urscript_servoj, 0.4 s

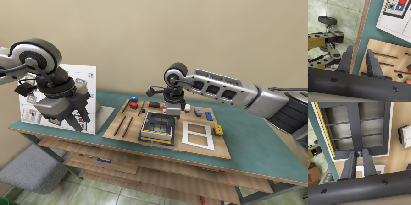R joints 84 14 -81 91 -96 98 161, 428 -2 874, 0 0 -100, 100 9 0, 15. L joints 111 77 -95 131 -76 99 -36, 311 287 942, 0 1 -100, 100 -1 0, 28. Torso joints 319. Base. Camera 125 14 1206, 78 13 -61, 17 -99 0
servoj([1.4662, 0.2444, -1.4113, 1.5957, -1.6708, 1.7089, 2.8128]) # right
rq_move(221) # right
servoj([1.9351, 1.3422, -1.6510, 2.2855, -1.3296, 1.7281, -0.6235]) # left
rq_move(190) # left
set_torso([0.319])
set_base([0.000, 0.000, 0.0000])

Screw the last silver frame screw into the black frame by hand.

servoj([1.4835, 0.2473, -1.4325, 1.5970, -1.6550, 1.6902, 2.0450]) # right
